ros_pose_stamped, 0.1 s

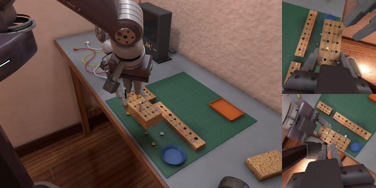R 414 231 202, -10 35 -93, 99 16 -5, 15. L 385 282 119, 50 -29 -81, -51 -86 0, 59. Camera 617 -199 549, -31 73 -61, 92 39 1
right_pose: {position: {x: 0.4144, y: 0.2308, z: 0.2020}, orientation: {x: -0.640, y: -0.746, z: -0.101, w: 0.155}}
right_gripper: {position: 0.0146}
left_pose: {position: {x: 0.3853, y: 0.2821, z: 0.1190}, orientation: {x: 0.919, y: -0.250, z: 0.295, w: 0.080}}
left_gripper: {position: 0.0594}

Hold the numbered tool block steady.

right_pose: {position: {x: 0.4173, y: 0.2374, z: 0.1994}, orientation: {x: -0.608, y: -0.772, z: -0.111, w: 0.152}}
left_pose: {position: {x: 0.3851, y: 0.2819, z: 0.1196}, orientation: {x: 0.918, y: -0.250, z: 0.297, w: 0.081}}
left_gripper: {position: 0.0494}
